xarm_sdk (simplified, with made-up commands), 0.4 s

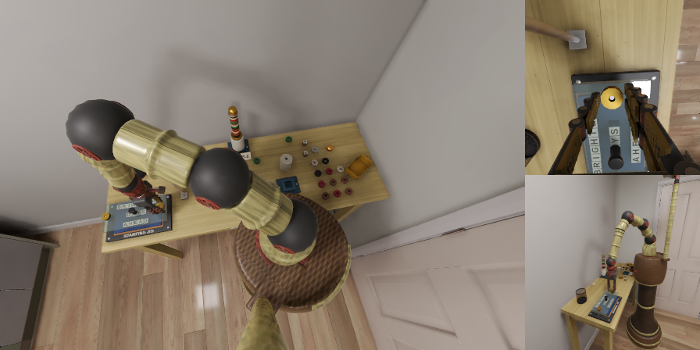R 581 188 90, -1 0 -100, -75 66 1, 39. Camera 19 147 1070, 26 -34 -90, -79 -62 1
arm.set_servo_cartesian([580.8, 187.9, 89.6, 179.5, -0.2, -131.4])
arm.set_gripper_position(254)

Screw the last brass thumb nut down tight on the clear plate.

arm.set_servo_cartesian([580.8, 187.2, 89.6, 179.7, -0.3, -159.2])
arm.set_gripper_position(184)
